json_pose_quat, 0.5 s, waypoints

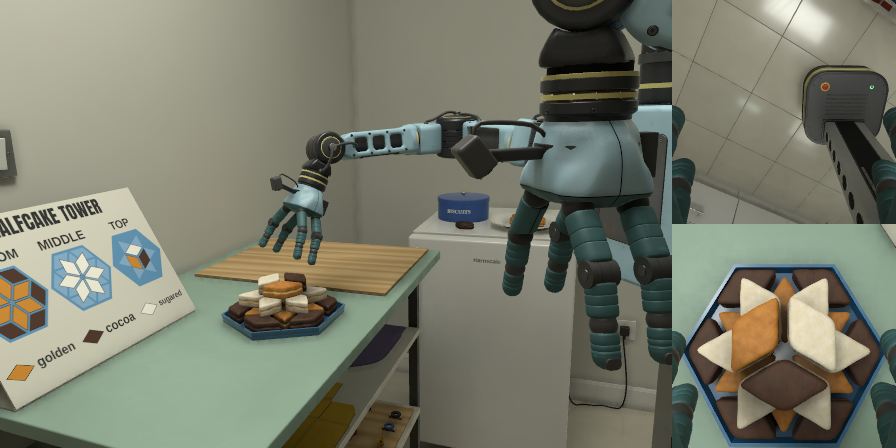R 556 -384 140, 41 25 -88, 51 -86 0, 112, tips 19 -65 131, 19 64 131, -19 65 131, -19 -65 131. L 360 336 271, 0 0 -100, 0 -100 0, 112, tips 19 66 131, 19 -66 131, -19 -66 131, -19 66 131. Base. Camera 569 688 419, -10 -97 -21, -99 11 -4
{"right": {"position": [0.556, -0.384, 0.140], "rotation": [0.066, -0.934, -0.257, -0.239], "gripper": 0.112, "thumb": [0.019, -0.065, 0.131], "index": [0.019, 0.064, 0.131], "middle": [-0.019, 0.065, 0.131], "ring": [-0.019, -0.065, 0.131]}, "left": {"position": [0.360, 0.336, 0.271], "rotation": [0.000, -1.000, 0.000, 0.001], "gripper": 0.112, "thumb": [0.019, 0.066, 0.131], "index": [0.019, -0.066, 0.131], "middle": [-0.019, -0.066, 0.131], "ring": [-0.019, 0.066, 0.131]}, "base": [0.000, 0.000, 0.000]}

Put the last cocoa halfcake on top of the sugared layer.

{"right": {"position": [0.561, -0.380, 0.256], "rotation": [0.066, -0.934, -0.257, -0.238], "thumb": [0.019, -0.066, 0.131], "index": [0.019, 0.066, 0.131], "middle": [-0.019, 0.066, 0.131], "ring": [-0.019, -0.066, 0.131]}, "left": {"position": [0.360, 0.336, 0.270]}}
